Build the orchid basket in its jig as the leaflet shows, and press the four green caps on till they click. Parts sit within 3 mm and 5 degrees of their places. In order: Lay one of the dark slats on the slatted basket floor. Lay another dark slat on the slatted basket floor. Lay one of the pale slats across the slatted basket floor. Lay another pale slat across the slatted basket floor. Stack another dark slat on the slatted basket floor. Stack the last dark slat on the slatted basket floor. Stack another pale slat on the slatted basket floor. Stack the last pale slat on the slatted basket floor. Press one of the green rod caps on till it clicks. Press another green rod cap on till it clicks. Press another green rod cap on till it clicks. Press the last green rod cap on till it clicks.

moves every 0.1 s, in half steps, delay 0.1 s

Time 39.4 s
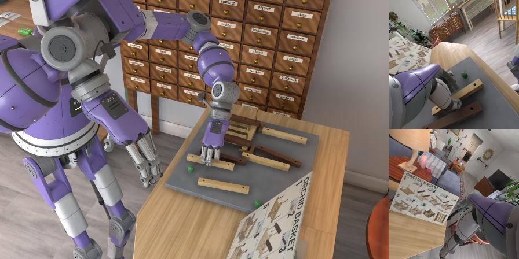C539 R476622379500600500581500442096t515488623i521606624m504606625r487607622e395615376 L518721488499600500528500596025t515473624i524433626m506433625r490460566e503647574

L500508500
hold
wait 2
Lt500494500i500506500m500505500
hold
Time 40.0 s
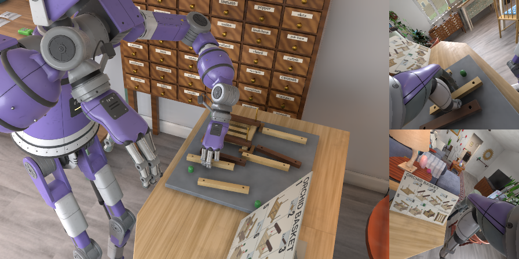C539 R476622379500600500581500442096t515488623i521606624m504606625r487607622e395615376 L518722488500600500528500596025t515473624i524433626m506433625r490460566e503647574

Li500506500m500505500
Lt500495500i500507500m500506500
Lt500500499i500502500
Lt500496499i499503499m500502499
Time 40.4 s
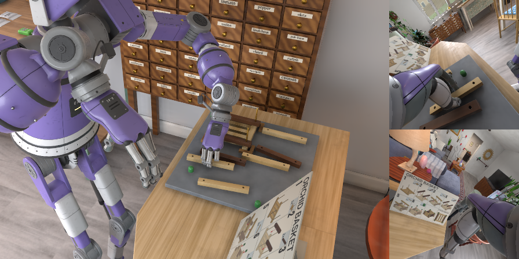C539 R476622379500600500581500442096t515488623i521606624m504606625r487607622e395615376 L518722488500600500528500596015t515469625i524439627m506439626r490460566e503647574

Lt501489497i499505498m500503498r500500498
Lt502482495i499507497m500504497r500500497
L500486500m500506497
L502462502500496500500t501483495i498509497m500507497r500500497
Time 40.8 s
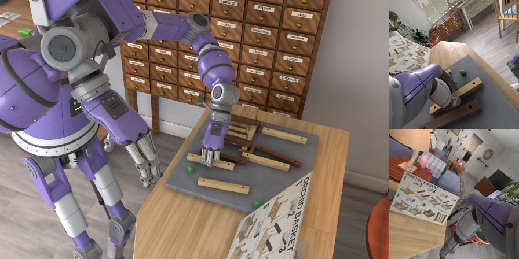C539 R476622379500600500581500442096t515488623i521606624m504606625r487607622e395615376 L518722488500600500528500596013t515468625i524440626m506439626r490460564e503647574

L517436513500482500500m500508497r500500497
L537420529500462500500
L548418541500448500500t502484495r500500497
L553418546500440500500
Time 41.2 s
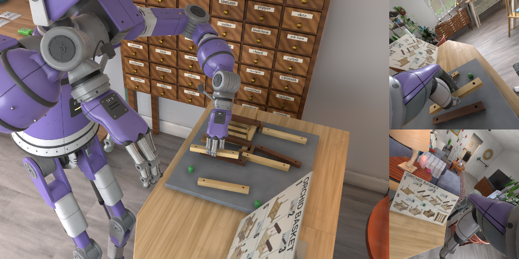C539 R476622379500600500581500442096t515488623i521606624m504606625r487607622e395615376 L523708492500600500509500600013t515468624i523440626m507439626r490460561e500637582

L554434548500440500500
L555460545500440500500i499509497r500499497
L555484543500440500500
L555492545500440500500
